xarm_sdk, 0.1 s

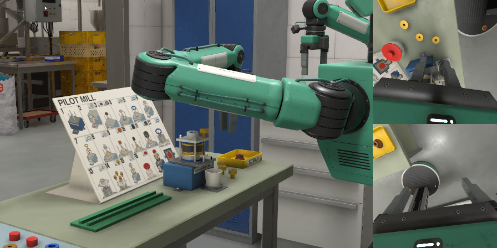R 417 -284 304, -1 -1 -100, 0 -100 1, 110. L 440 152 159, -1 0 -100, -96 28 0, 36. Camera -549 1366 440, 68 -71 -17, -72 -69 0
right.set_servo_cartesian([417.4, -284.4, 303.9, 179.7, 0.4, 0.0])
right.set_gripper_position(850)
left.set_servo_cartesian([440.4, 151.6, 158.9, 179.8, -0.2, -106.0])
left.set_gripper_position(274)

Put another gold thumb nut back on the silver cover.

right.set_servo_cartesian([417.4, -284.4, 303.8, 179.7, 0.4, 0.0])
left.set_servo_cartesian([436.9, 140.0, 137.2, 179.7, -0.2, -80.5])
